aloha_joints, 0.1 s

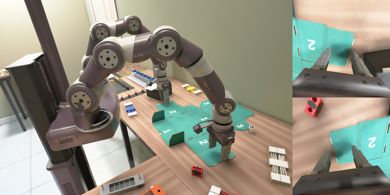R joints 14 44 30 75 8 33 -28, 491 -275 920, 0 8 -100, -13 99 8, 60. L joints 10 27 47 84 13 22 -14, 426 234 919, 2 -8 -100, -13 99 -8, 60. Torso joints 804. Base. Camera 172 -792 1461, 12 89 -44, 97 -20 -13
[0.175, 0.469, 0.823, 1.465, 0.219, 0.392, -0.249, 0.64, 0.236, 0.760, 0.517, 1.311, 0.141, 0.577, -0.485, 0.64, 0.804, 0.000, 0.000, 0.000]

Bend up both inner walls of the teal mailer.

[0.173, 0.537, 0.841, 1.418, 0.245, 0.350, -0.274, 0.64, 0.234, 0.823, 0.525, 1.271, 0.149, 0.543, -0.492, 0.64, 0.804, 0.000, 0.000, 0.000]
